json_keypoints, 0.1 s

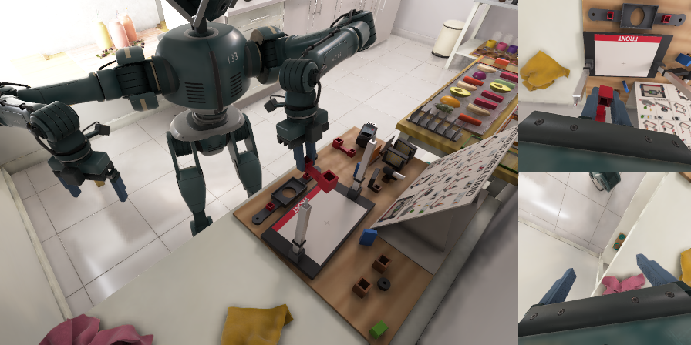R 351 -371 1018, 1 -1 -100, 50 87 0, 110. L 504 103 1078, 20 9 -98, -22 97 5, 21. Base. Camera 912 -192 1544, -64 28 -71, 39 92 0
{"right": {"points": [350.0, -370.3, 1137.9, 318.5, -427.3, 1018.0, 383.0, -314.4, 1017.8]}, "left": {"points": [479.8, 92.0, 1194.7, 499.2, 123.4, 1078.7, 508.2, 83.1, 1076.6]}, "base": [0.0, 0.0, 0.000]}

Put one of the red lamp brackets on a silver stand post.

{"right": {"points": [349.6, -370.1, 1137.5, 318.0, -427.0, 1017.6, 382.5, -314.1, 1017.5]}, "left": {"points": [493.8, 74.9, 1201.4, 515.4, 101.6, 1085.3, 527.0, 72.3, 1085.0]}}
